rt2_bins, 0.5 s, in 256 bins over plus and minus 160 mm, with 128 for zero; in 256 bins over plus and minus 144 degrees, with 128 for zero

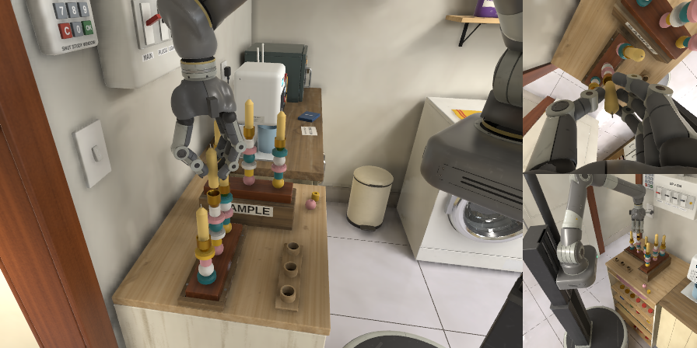R 454 415 262, -1 -6 -100, -26 -96 6, 16, tips 0 -19 175, 30 12 177, 0 20 178, -30 12 177. Base. Camera -44 728 564, 65 -59 -48, -66 -75 2

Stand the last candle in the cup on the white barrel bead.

0 128 129 112 129 127 128 253 128 128 128 128 128 128 128 128 128 128 128 128 128 128 128
